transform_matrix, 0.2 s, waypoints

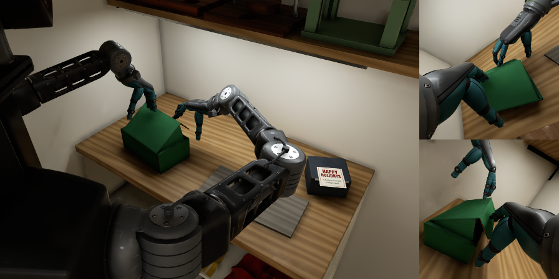R 686 -196 116, 3 37 -93, 62 72 31, 96, tips 15 -12 123, 21 105 124, 4 107 125, -13 107 121. L 666 -52 184, -20 10 -98, -84 49 22, 96, tips 15 12 123, 21 -104 125, 4 -106 125, -12 -107 122. Base. Camera -278 -326 778, 80 4 -60, 5 -100 0
right matrix: -0.782 0.623 0.030 0.686 0.587 0.718 0.373 -0.196 0.211 0.309 -0.927 0.116; gripper: 0.096; thumb: 0.015 -0.012 0.123; index: 0.021 0.105 0.124; middle: 0.004 0.107 0.125; ring: -0.013 0.107 0.121
left matrix: -0.501 -0.843 -0.197 0.666 -0.865 0.491 0.100 -0.052 0.012 0.221 -0.975 0.184; gripper: 0.096; thumb: 0.015 0.012 0.123; index: 0.021 -0.104 0.125; middle: 0.004 -0.106 0.125; ring: -0.012 -0.107 0.122
base: 0.000 0.000 0.000

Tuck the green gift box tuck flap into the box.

right matrix: -0.782 0.622 0.040 0.685 0.589 0.716 0.373 -0.196 0.204 0.315 -0.927 0.116; thumb: 0.015 -0.013 0.123; index: 0.023 0.110 0.123; middle: 0.004 0.106 0.125; ring: -0.013 0.106 0.122
left matrix: -0.471 -0.879 -0.069 0.659 -0.882 0.469 0.046 -0.050 -0.008 0.083 -0.997 0.178; index: 0.021 -0.105 0.124; ring: -0.012 -0.106 0.121
